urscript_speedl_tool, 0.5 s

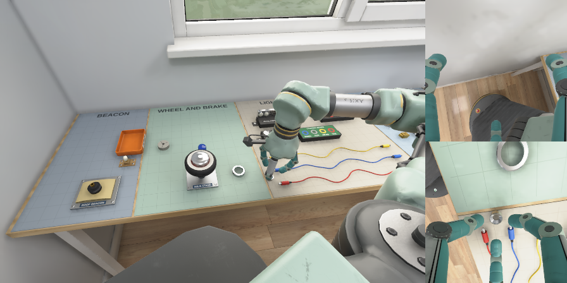R 182 477 377, 0 100 0, 52 0 86, 40, tips 0 -28 147, 24 14 147, -24 14 147. L -335 113 -273, -57 78 25, -32 -49 81, 142, tips 0 82 147, 71 -41 147, -71 -41 147. Base. Head -33 44. Camera 523, 0 69 72, 100 0 0

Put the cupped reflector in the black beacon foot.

speedl(in_tool([0.002, -0.002, 0.063, 0.00, 0.00, 0.00]), a=5) # right
rq_move(211) # right
set_thumb([0.000, 0.017, -0.001]) # right
set_index([-0.013, -0.007, 0.000]) # right
set_middle([0.013, -0.007, 0.000]) # right
speedl(in_tool([0.000, 0.000, 0.000, 0.00, 0.00, 0.00]), a=5) # left
rq_move(0) # left
set_thumb([0.000, 0.000, 0.000]) # left
set_index([0.000, 0.000, 0.000]) # left
set_middle([0.000, 0.000, 0.000]) # left
set_base([0.000, 0.000, 0.000])
set_head([0.00, 0.00])
